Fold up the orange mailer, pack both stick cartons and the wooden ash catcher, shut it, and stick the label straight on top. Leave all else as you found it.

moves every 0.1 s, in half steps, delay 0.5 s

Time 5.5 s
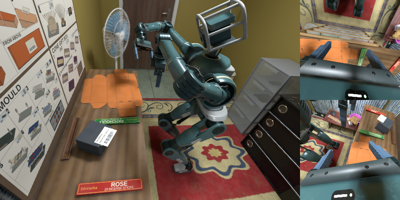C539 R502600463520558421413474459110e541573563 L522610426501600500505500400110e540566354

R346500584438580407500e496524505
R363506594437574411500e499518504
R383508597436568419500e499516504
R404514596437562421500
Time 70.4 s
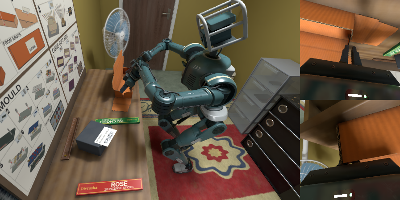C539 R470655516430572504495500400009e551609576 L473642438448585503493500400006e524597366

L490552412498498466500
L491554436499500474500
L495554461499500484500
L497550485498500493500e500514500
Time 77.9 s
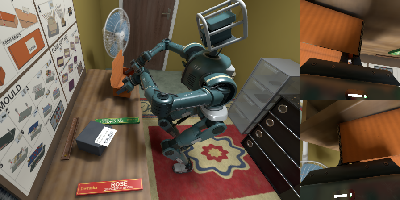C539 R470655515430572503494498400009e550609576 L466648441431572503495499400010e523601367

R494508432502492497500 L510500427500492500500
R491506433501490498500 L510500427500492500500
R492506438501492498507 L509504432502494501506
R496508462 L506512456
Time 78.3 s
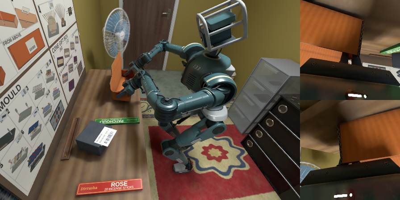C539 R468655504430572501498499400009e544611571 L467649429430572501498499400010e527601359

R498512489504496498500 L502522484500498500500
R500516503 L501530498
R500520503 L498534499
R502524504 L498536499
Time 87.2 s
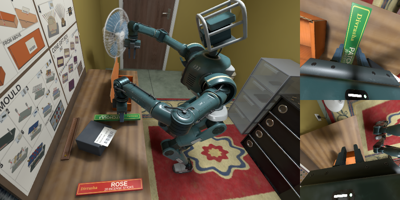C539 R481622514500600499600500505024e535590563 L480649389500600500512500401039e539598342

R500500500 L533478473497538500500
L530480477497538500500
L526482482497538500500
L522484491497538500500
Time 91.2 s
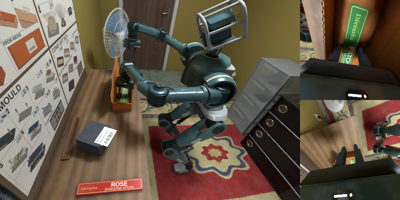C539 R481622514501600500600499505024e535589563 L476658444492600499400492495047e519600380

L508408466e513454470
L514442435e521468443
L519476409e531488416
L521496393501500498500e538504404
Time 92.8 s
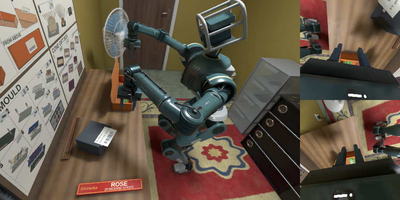C539 R481622514501600500600499505024e534590562 L487635388492600500400492496048e543592338

L498508446501464498505
L498510450501462498500
L495510451501462498500
L493510450501462498500e508498496
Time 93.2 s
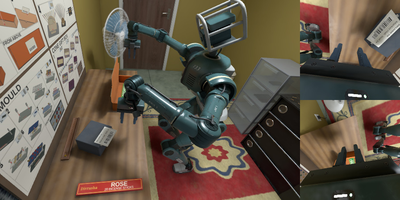C539 R481622514501600500600499505024e534590562 L490636367492600500401492491048e556595329

L493510450501460498504e504496498
L492508451501460498500
L492510451501462498500
L493510450501462498500
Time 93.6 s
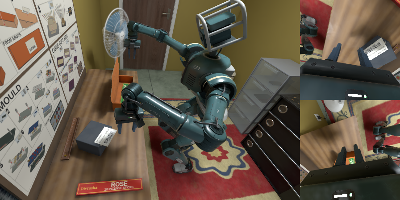C539 R481622514501600500600499505024e534590562 L489637356493600499406493466053e560596326

L495512451501462498504
L494512452500462500500
L492510451502462501500
L492510451503462500500
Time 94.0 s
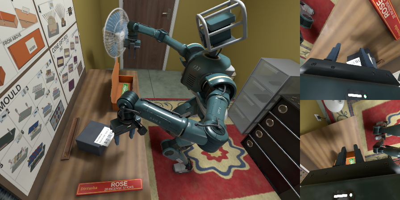C539 R481622514501600500600499505024e534590562 L487639345495600498420495441057e561596326

L492510451501462498504
L492510451501462498500
L493510450501462498500
L493510450501462498500
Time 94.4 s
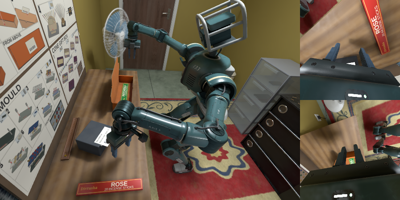C539 R481622514501600500600499505024e534590562 L486642335496600498439496421061e561597326

L494512452500462500503
L494512452500462500500e484498508
L492510451501462498500e482494514
L492510451503462500500
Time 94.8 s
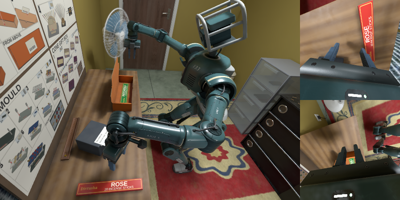C539 R481622514501600500600499505024e534590562 L484644324498600499464498407065e560598326

L494510455502464501500
L496506472500478500500
L498502489498492499503
hold
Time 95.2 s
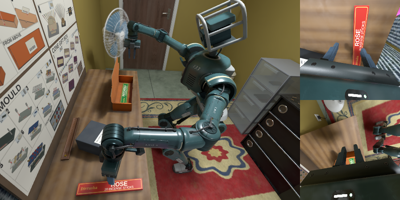C539 R481622514501600500600499505024e534590562 L482646314499600499491499400068e557598328

L500500500
hold
hold
L500514500
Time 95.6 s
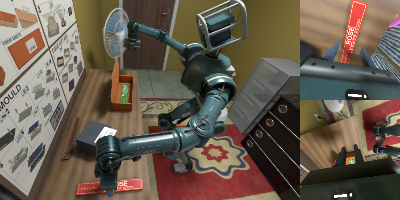C539 R481622514501600500600499505024e534590562 L481648306500600500512500401068e552598331

L500530497
L501540496
L500538497
L500536497
L500534497
L500522497
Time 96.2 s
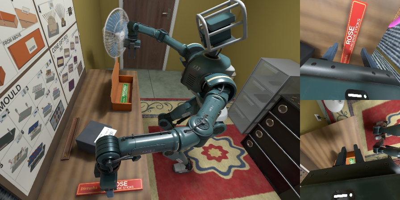C539 R481622514501600500600499505024e534590562 L481648306500600499512499401071e552598331

hold
hold
hold
L500504500500500500495
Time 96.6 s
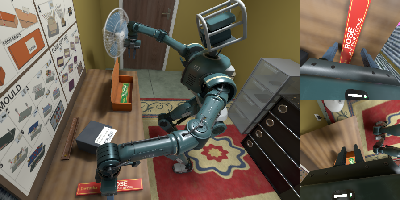C539 R481622514501600500600499505024e534590562 L481657306500600499512499401071e552601331

hold
L500504500498500499495
L500504500498500499495
hold
L502504497499500502495
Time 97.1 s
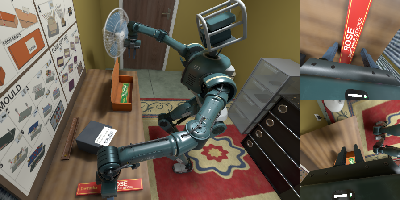C539 R481622514501600500600499505024e534590562 L481659306500600500512500401071e551602331

hold
L502504497498500499495
hold
L500504497498500499495
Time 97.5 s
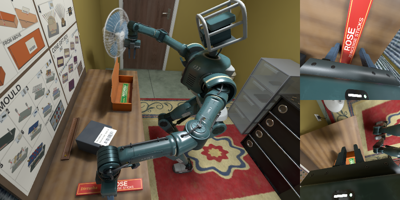C539 R481622514501600500600499505024e534590562 L481659306500600500512500401061e551602331

hold
L501504496500500500495
hold
L500504497498500499495
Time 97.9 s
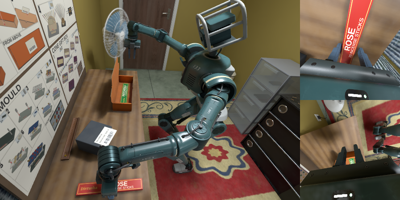C539 R481622514501600500600499505024e534590562 L481659306499600500512500401051e552603331

hold
L501504498500500500495
hold
L501504498500500500495
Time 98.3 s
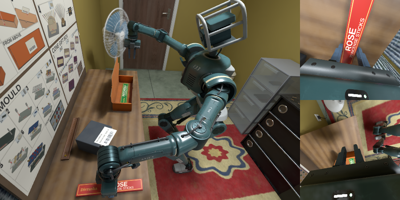C539 R481622514501600500600499505024e534590562 L481659306500600500512500401042e552603331

hold
L501504498498500499504
hold
hold
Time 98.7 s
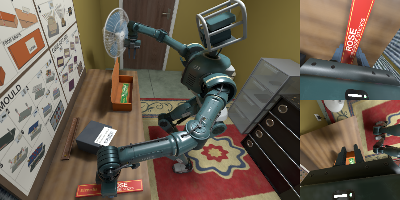C539 R481622514501600500600499505024e534590562 L481659306500600500512500401039e551603331

L500466503500500500500
L500430510
L500402520
L501398528500502500500e503456500
L508412546500510500500
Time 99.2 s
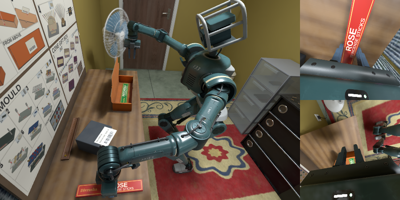C539 R481622514501600500600499505024e534590562 L481659306500600500512500401039e552603331

L515436567500518500500
L521466584499528502500
L527488596499536502500
L530500603500538500500
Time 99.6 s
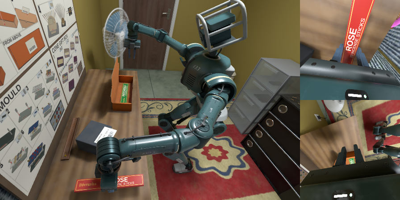C539 R481622514501600500600499505024e534590562 L481647308500600500512500401039e552598331

L530502606500538500500e520500490
L530504606500538500500e512498494
L532502607500540500500e504498498
L532502607500540500500
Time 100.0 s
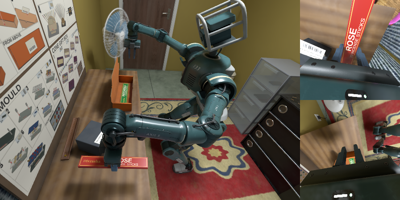C539 R481622514501600500600499505024e534589562 L484633320499600499499499400039e558593328

L529502607500540500500
L523504608500540500500
L516506611500540500500
L505506609499538502500
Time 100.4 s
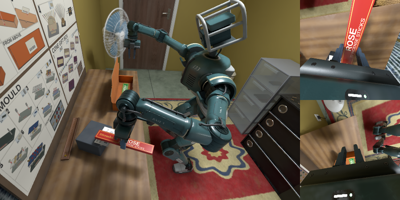C539 R481622514501600500600499505024e534590562 L491633342498600498472497404039e563594325

L493506608499536502500e443486535
L480508608499536502500
L470508605500534500500
L466508605500532500500
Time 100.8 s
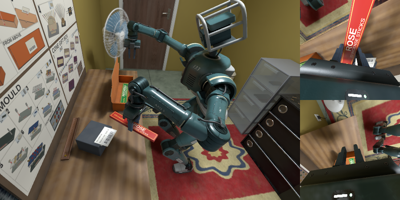C539 R481622514501600500600499505024e534590562 L497633364497600497446496416039e561594326

L462508602499532502500
L462508602499534502500
L464508601499532502500e441492578
L465510602499532502500
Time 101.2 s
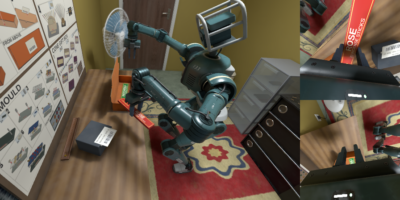C539 R481622514501600500600499505024e534589562 L497635386495600497426494433039e550592333

L465508602498532503500
L464508603500532503500
L462508602500532503500
L464510601499534502500
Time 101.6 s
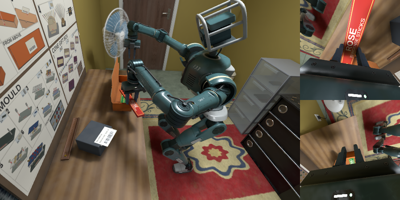C539 R481622514501600500600499505024e534590562 L489636408495600498412494453039e535592348

L467508596499532502500e476498595
L480504560499518502500
L491500521500506503500
hold
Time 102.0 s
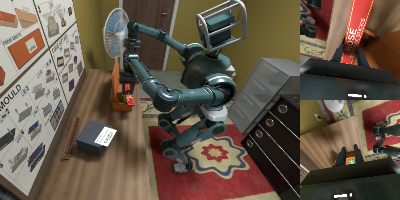C539 R481622514501600500600499505024e534590562 L482638430493600498403493475039e524591366

hold
hold
hold
R502500461500484500500 L500526497
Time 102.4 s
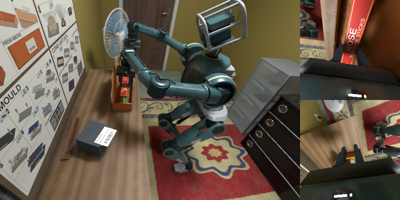C539 R481622514501600500600499505024e534589562 L476640448493600499400493496039e519591385

R504500422500468500500 L500552497
R502500401500462500500e464474448 L500562497
R503498404500462500500e467470445 L500554500
R504498405499462502500e466482442 L502544501
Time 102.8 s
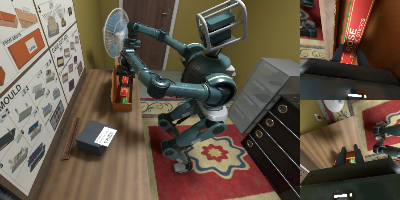C539 R481622514501600500600499505024e534589562 L476640448492600499400492496039e519592384

R502500411499464502500e468494443 L500534500
R501500443500478500500 L498520499
R501498478500492500500 L500506500500500500510
L500506500500500500509
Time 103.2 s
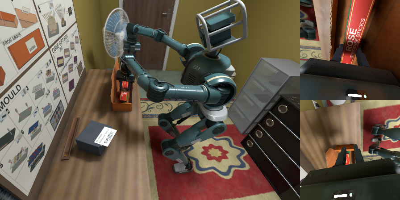C539 R481622499501600500597499526024e529588556 L476650448492600499400492496039e519596384

hold
L500506500
L500498500
L500462500
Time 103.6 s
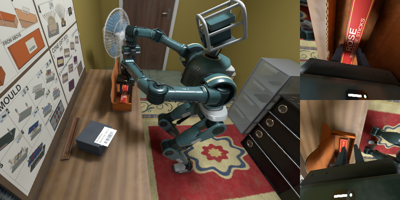C539 R481621484501600500589499545024e523585545 L476655448492600499400492496039e519600384

L500420497e503454500
L504406478500498500500
L508422456500494500504
L511456426500490500500
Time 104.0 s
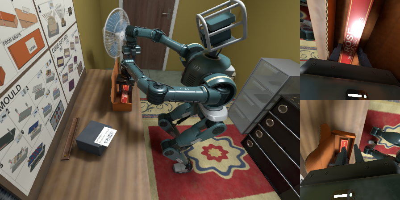C539 R481622484501600500589499545024e523585545 L476655448492600500400492496048e519600384

L513478404500490500506
L514494393500490497500e532498411
L514496393500488497500e538498414
R500500500 L516496394501488498500e542498419
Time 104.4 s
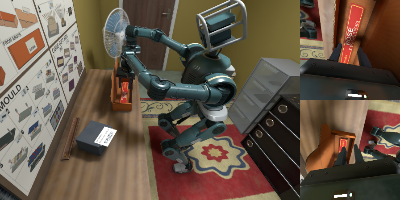C539 R481621484501600500589499545024e523585545 L477640445492600499400492495048e519593382

L516494394501488498505
L516494394500488497500
L514496395498488499500
L516496394498488499500
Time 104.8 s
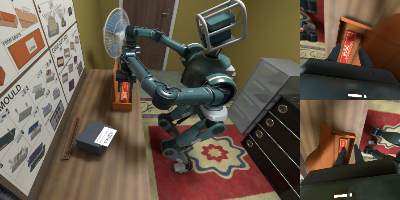C539 R481622484501600500589499545024e523585545 L479636425493600499401492487054e524590366

L515496391498490499504
L514494393501488498500
L516494394501488498503e556500452
L516494394498488499500
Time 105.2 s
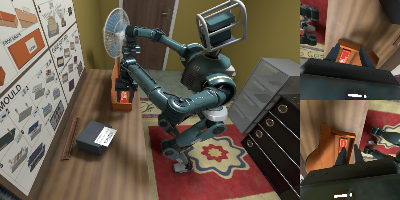C539 R481622484501600500589499545024e523585545 L482635403493600499403493478059e534591350

L516496394498488499500
L514496393500488497500
L515496391500488500505
L516494394500488500500
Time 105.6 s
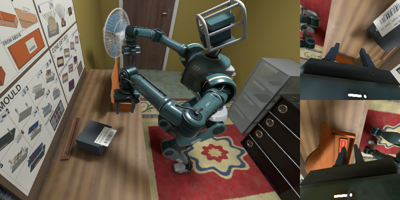C539 R481622484501600500589499545024e523585545 L484634380494600499405494470066e545593337

L516496394498488499500
L516496394498488499500e531496486
L516496394500490500504
L516494394500490500500
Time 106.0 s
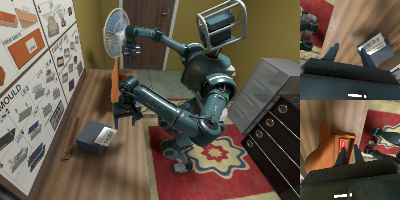C539 R481622484501600500589499545024e523585545 L487632358495600498408495462070e555594329

L516494394500488497503
L517494395500488497500
L515496401500490500500
L509498439499494502500
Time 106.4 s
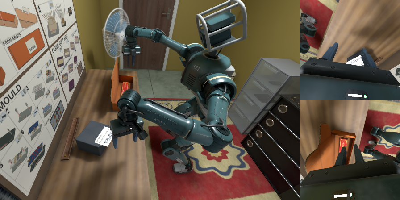C539 R481622484501600500589499545024e523585545 L490632335496600498411495454075e564594325

L503498477
hold
L499500502
hold
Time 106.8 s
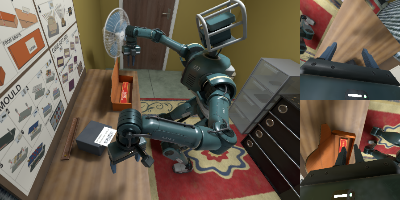C539 R481622484501600500589499545024e523585545 L493630313497600498415497447078e567594323

hold
B500500496
B502501485
B504502469
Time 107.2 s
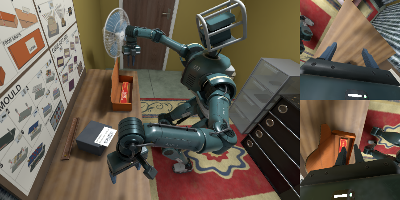C539 R481622484501600500589499545024e523585545 L494630307497600498416496446078e567594323

B507503453
B509504440
B509504433
B509504430
B509503431
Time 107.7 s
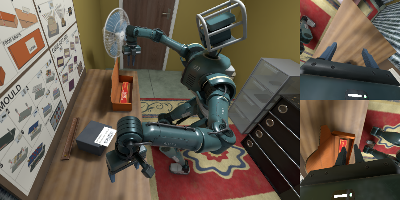C539 R482621486501600500590499544024e524585546 L491630309496600498415496447078e564594324

B509503435
B508503445
B506503459
L501500498500498500500 B504502475
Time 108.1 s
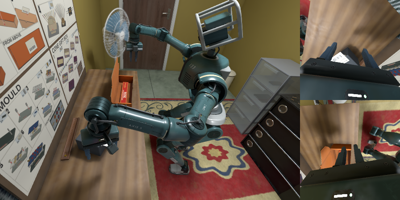C539 R485622504501600500596499528024e537585556 L466630328496600498408496462078e541594331

hold
L500500500500500500500
hold
hold
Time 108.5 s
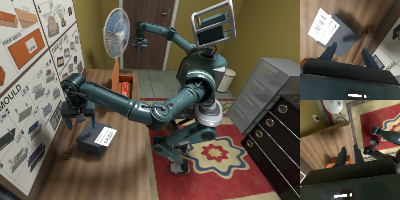C539 R493622525501600499600499510024e554585566 L441630355496600499402496480078e515594344

hold
L482510524
L463520545
L456532552
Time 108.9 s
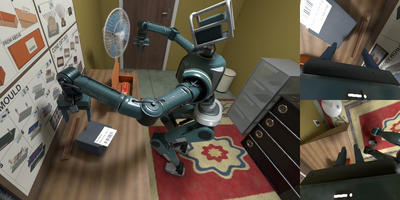C539 R496622529501600499600499505024e558585568 L436630362496600499401496484078e509594347

L462538544
L474546528
L482552514
L489556504
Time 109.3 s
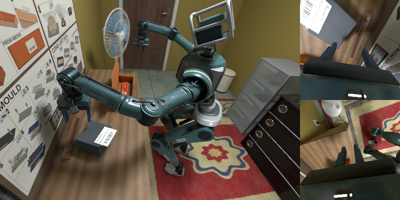C539 R496621529501600499600499505024e558585568 L435631363496600499401496484078e508594349

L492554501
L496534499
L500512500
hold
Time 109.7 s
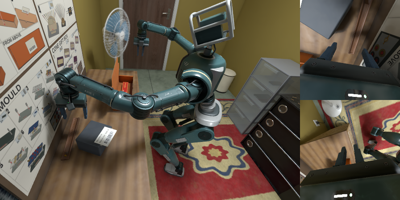C539 R496622529501600499600499505024e558585568 L427639373497600499401496484078e502596357

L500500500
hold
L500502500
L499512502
